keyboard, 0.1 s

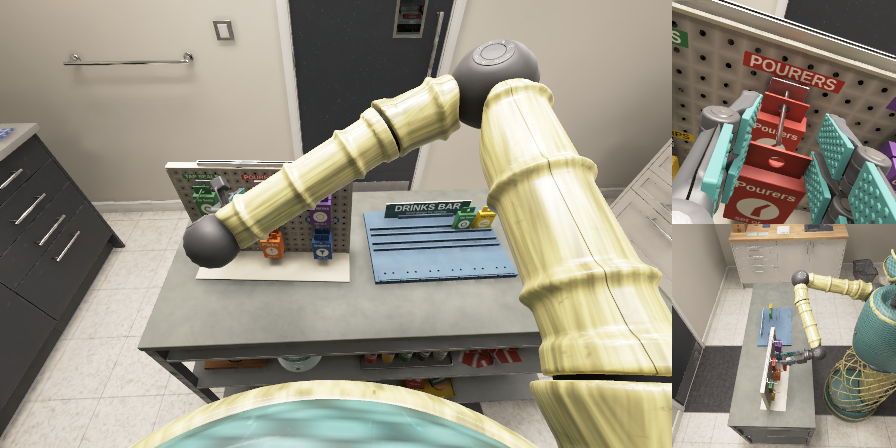R -195 475 526, 2 43 90, 100 0 -2, 43. Base. Camera 796, 0 73 69, 100 0 0

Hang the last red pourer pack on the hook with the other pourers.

> f1 w3 x2
